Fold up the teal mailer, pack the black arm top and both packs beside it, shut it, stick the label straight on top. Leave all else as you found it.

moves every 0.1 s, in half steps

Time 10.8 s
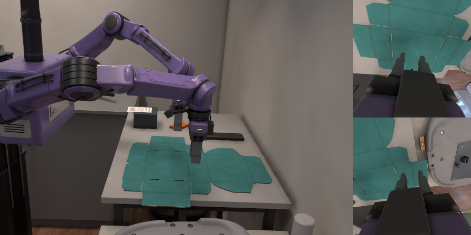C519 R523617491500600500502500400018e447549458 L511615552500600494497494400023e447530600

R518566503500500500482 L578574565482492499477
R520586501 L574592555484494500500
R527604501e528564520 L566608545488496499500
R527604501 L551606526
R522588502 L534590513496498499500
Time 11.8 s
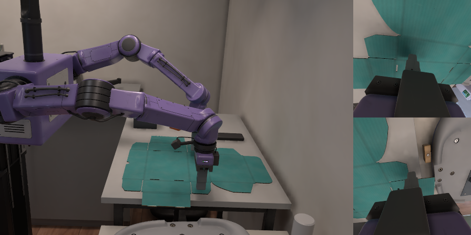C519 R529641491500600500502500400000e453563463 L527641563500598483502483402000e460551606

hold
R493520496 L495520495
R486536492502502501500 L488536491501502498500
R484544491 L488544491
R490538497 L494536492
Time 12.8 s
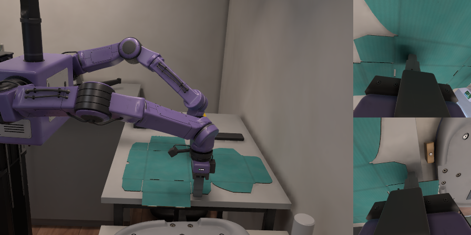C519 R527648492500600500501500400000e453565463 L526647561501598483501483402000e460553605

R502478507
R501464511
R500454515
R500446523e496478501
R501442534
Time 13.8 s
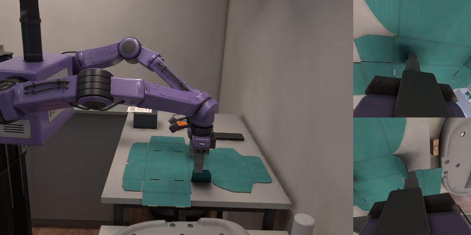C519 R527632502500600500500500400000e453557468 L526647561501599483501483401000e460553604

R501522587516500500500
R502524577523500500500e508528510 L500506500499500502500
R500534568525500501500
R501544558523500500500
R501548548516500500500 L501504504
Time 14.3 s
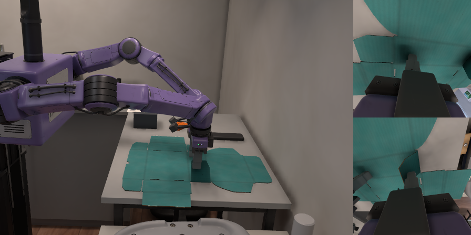C519 R526636518500599512501512401000e456563473 L526647561501599483501483401000e460553605

R501548535 L500484529504500501500
R501544525 L499466558510500501500
R500538515 L498458597518500501500e484458537
R500526508 L497464617523500500500
R498514501 L495478631523500500500
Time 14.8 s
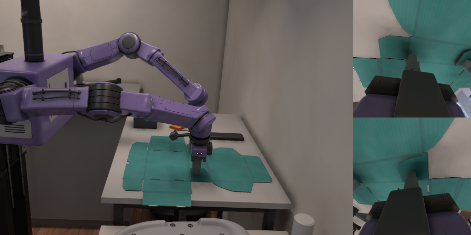C519 R527645524500599517501517401000e457568475 L526642571500599489501489401000e458548609

R498508499 L497490632520500501500
R498508499502500501500 L499498612514500502500
L499504587
L498504551
hold
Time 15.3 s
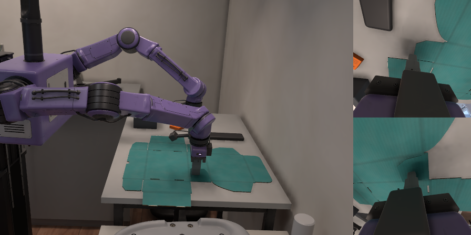C519 R527646524500598518501518402000e457568475 L526641595500600500501500400000e456544617

hold
hold
hold
L501520502
L503538505500498500500
L503548505
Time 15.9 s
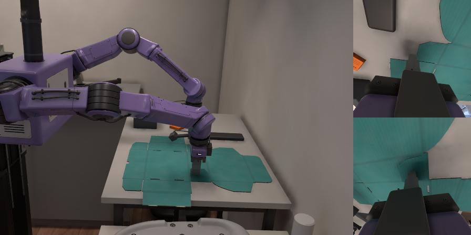C519 R527646524500598518501518402000e457568475 L526643596500600500501500400000e457546617

L502538501
L500524492
L500510485
L500502485
L501496488
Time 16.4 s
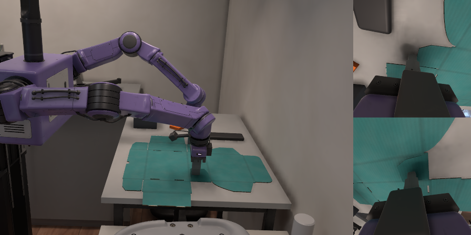C519 R527646524500598518501518402000e457568475 L526648595500600500502500400000e458548616

L502488492
L502476494
L503464490
L502456486
L502448478
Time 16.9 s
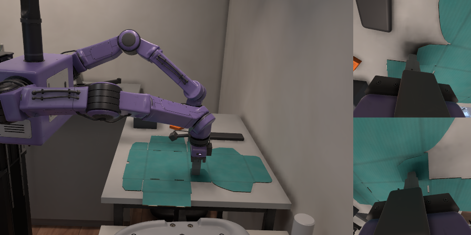C519 R527646524500598518500518402000e457568475 L526643594500600500502500400000e457546615

L501444467e489476495
L502446455
L503454443
L502470430
L503488420
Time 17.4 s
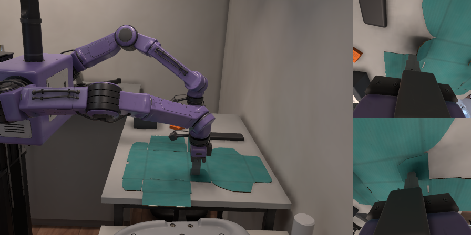C519 R527646524500598518500518402000e457568475 L526633588500600501502501400000e455541612

L503508414492500500500
L503528412484500500500
L507530421477500500500
R502508501 L504536431475500499500
L504542441477500500500
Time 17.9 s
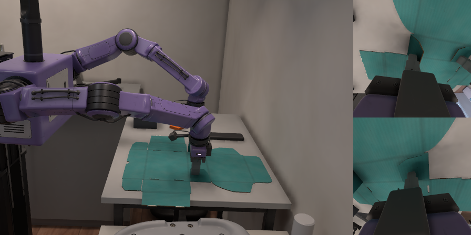C519 R526646524500598518500518402000e457568475 L526635570500600491502491400000e457546607

L503548451482500499500
L504550464
L502546476
L502538486
L502528494
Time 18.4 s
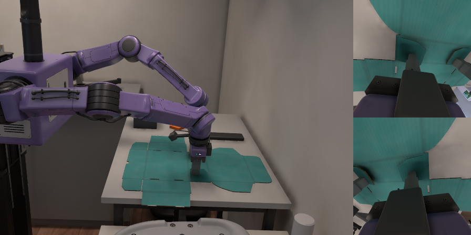C519 R526646524500598518500518402000e457568475 L526645562500599483502483401000e460552605

L502518499
hold
hold
R502504501 L502506501
R503484505500498500500 L502486501
R506458508 L501462502
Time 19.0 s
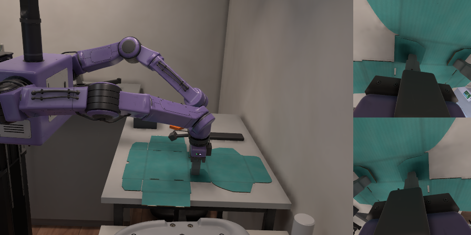C519 R526646524500598518501518402000e457568475 L526645562500599483502483401000e460552605

R507426506 L501428502
R497404497 L495404505
R469400477498500499500e479436455 L470400504e468432526
R437414456494500500500e465426424 L439414502
R409448432489500501500e451426399 L407448499
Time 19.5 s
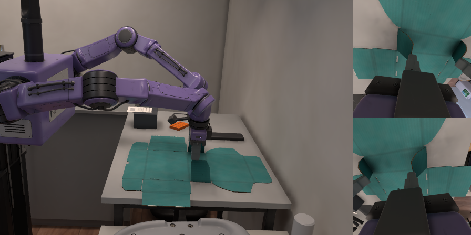C519 R525631524500598518501518402000e454557470 L525631563501599483502483401000e455541609

R391482414487500501500e440434392 L383482495
R381506403485500500500e434446393 L371506496
R378518400485500502500e430458398 L367518495
R378522398483498502500e427468403 L367522495
R377526402483500502500e425478411 L369528493
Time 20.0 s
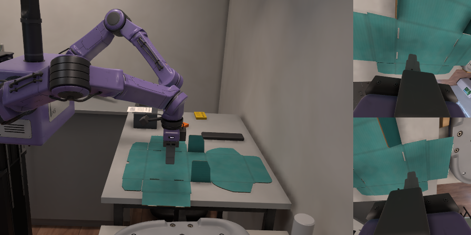C519 R503627506501600509501509400000e440546449 L501628562501599483502483401000e444526614

R379542413487500503500e429492418 L377544495
R383560429489500501500e438506429 L389560497
R402568450 L414564497
R427562470 L440558498
R458538486 L467536499
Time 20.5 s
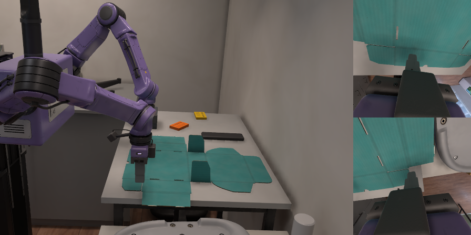C519 R480637491501600501501501400000e428546435 L478638561501599483502483401000e439521611

hold
R492506500 L496506501
hold
hold
hold
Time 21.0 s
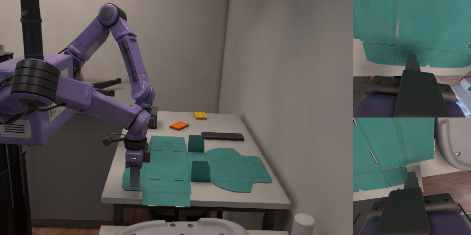C519 R477641490500600500501500400000e428547434 L476641561500599483502483401000e440522610

R498520499 L500516500
R494538500 L498532499500502500500
R494546500 L498540499
R497538503500502500500 L500534500
R500522508 L500522500
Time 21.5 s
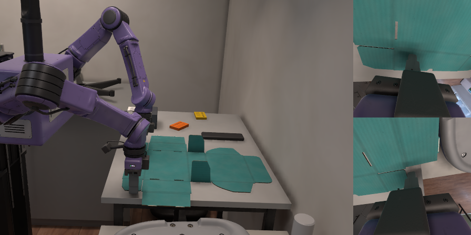C519 R476647490500600500501500400000e430548435 L475647561500599483501483401000e442524608

R500510515e512508508
R500502515e507506504
R501496513e504502501
R500488508
R500476508
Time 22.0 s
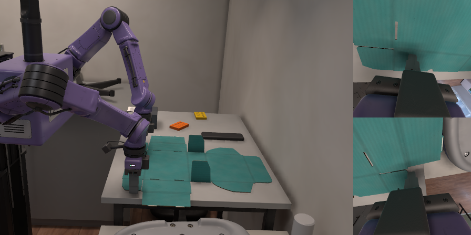C519 R476647492500600500501500400000e431549436 L475647561501599483501483401000e443525607

R501462511
R500454515
R499446525
R501444534
R500446546
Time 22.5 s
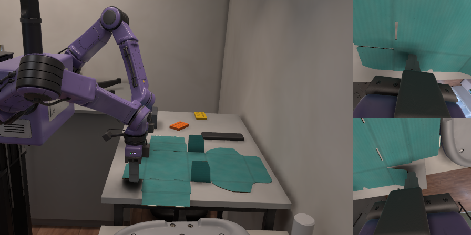C519 R476637495500600500501500400000e429544437 L475647561501599483501483401000e443524607

R501454558e511478528
R501470571
R501486581504500501500
R500504583510500501500
R499512581516500500500
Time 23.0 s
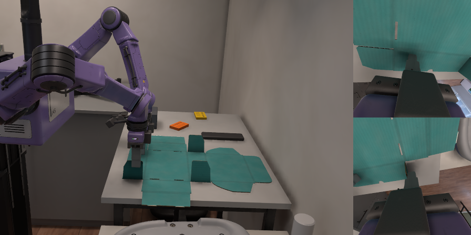C519 R476633508500600501501501400000e434540445 L475647561501599483501483401000e443525607

R498524574523500500500e527524514
R500534568525500501500e527534507
R501542558523500500500e528540505
R501548548517500498500e526536509 L499502504
R501548535511500499500 L498484529504500501500
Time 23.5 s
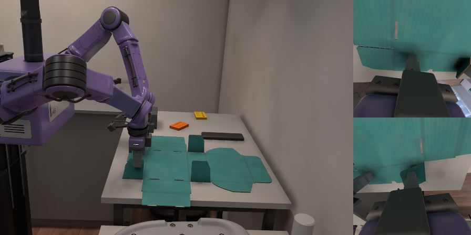C519 R476640522500599516501516401000e440546448 L475647561500599483501483401000e443525607

R499544525 L498464560510500501500
R500536515 L497458595518500501500
R498526508 L497466617523500500500
L496480629523500500500
L497490632520500501500
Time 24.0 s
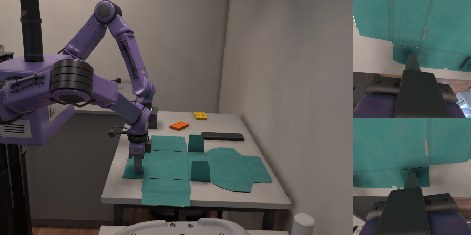C519 R476646525500598518501518402000e443549450 L475641581501600495501495400000e435519613

L498498613514500502500
L499504589
L498504553
Le498500516
L500500508
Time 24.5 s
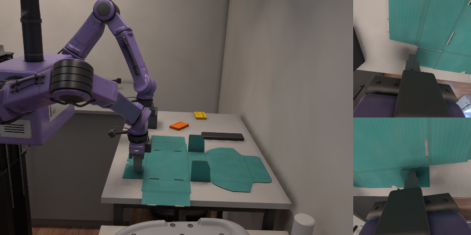C519 R476646525500598518501518402000e443549450 L475641596500600499501499400000e432517619

hold
hold
hold
L503520503
L505540504
L505548504
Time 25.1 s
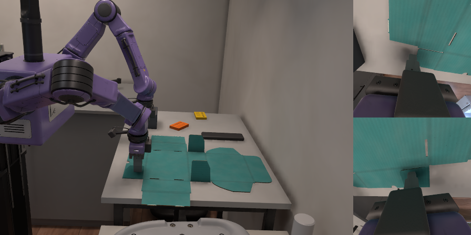C519 R476646525500598518501518402000e443549451 L475643596500600500501500400000e434518619

L504538499
L500522492
L499510487
L500502485
L501498488
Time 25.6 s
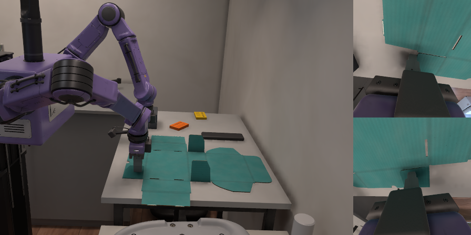C519 R476646525500598518501518402000e443549451 L475648595500600500501500400000e438521616

L501488490
L500478492
L501464490
L502454486
L502446476
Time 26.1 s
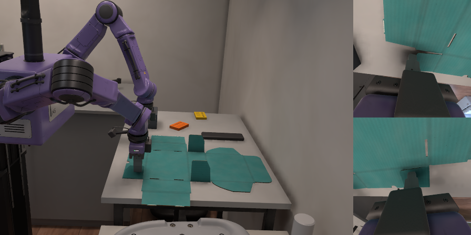C519 R476646525500598517501517402000e443549451 L475643594500600501501501400000e435518616

L503444468
L502446453
L501456442e478486488
L503470428e492494475
L503488420e505502466
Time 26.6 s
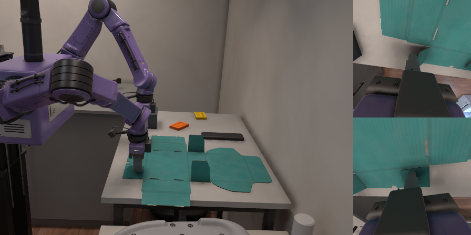C519 R476646525501598517501517402000e443549451 L475633586500600501501501400000e429515615

R500508500 L504504418492502500500
L503514420484500500500
L502526426477500500500
L502534432475500499500
L502544440477500500500
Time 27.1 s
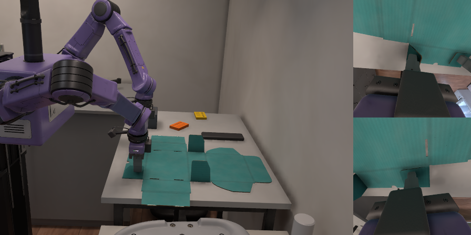C519 R476646525500598518501518402000e443549450 L475636570500600491501491400000e434518611

L503548451482500499500
L502548463
L502544476
L502536486
L500528494
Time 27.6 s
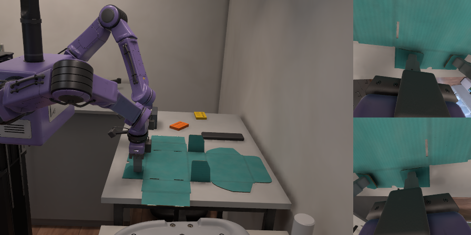C519 R476646525500598518501518402000e443549450 L475645562500599483501483401000e441523608

hold
hold
hold
R500504500 L500506500
R499484502 L500488500
R501460504 L500462500
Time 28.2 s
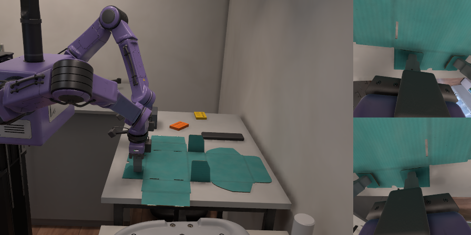C519 R476645525500598518500518402000e443549450 L475645562500599483501483401000e441524608

R501426502e476470487 L499430502
R498406501500496500510e470466481 L501406504500504500500
R484410504499476496500e472472482 L513410499501526496500
R475426510496450493508e480480488 L532426490504550493500
R467450514494430490500e491490495 L548448484505570491500
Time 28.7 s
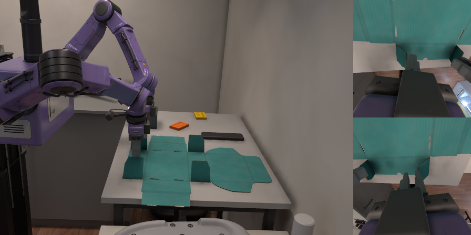C519 R474630526500598517511517402018e438543448 L477630562500599483490483402000e434518614

R466464518492422490506e500498500 L558464478504578493500
R464478519492420492500 L558478477503580497500
R461488521492420492504 L557490472502580499500
R459500522491418494500 L558502468501580502500
R461506522491420494504e520514518 L561512467501580504500e570576488
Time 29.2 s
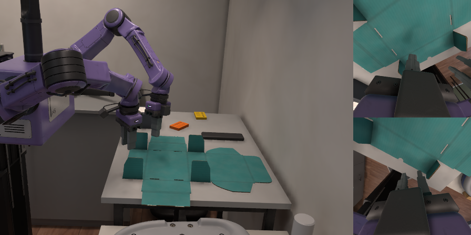C519 R466625530499599511567509426032e439543449 L490625556493599488434486426000e444527617

R461512522491420494500e523518521 L561518465500580506500
R461514522491420494505e523520521 L563520465500580506500
R461516522491420494500e524518525 L561518465500580508500
R458522524491420495503 L560522462500578508500
R461540522493424496500 L559536464500576506500
